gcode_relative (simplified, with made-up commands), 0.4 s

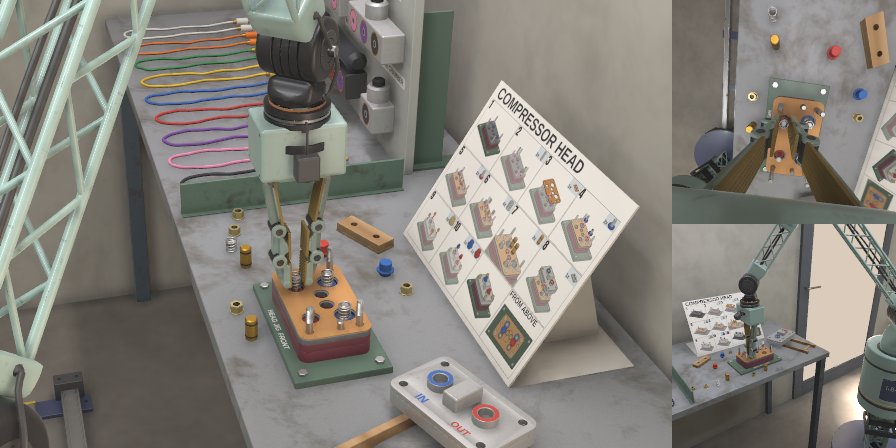R 152 -702 86, 0 0 -100, -65 -76 0, 18. Base. Camera -591 392 930, 45 -74 -50, -84 -54 3

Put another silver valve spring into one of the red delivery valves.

G91 G1 X0.0 Y-0.2 Z-6.5 A0.0 B0.0 C0.0 S15.9
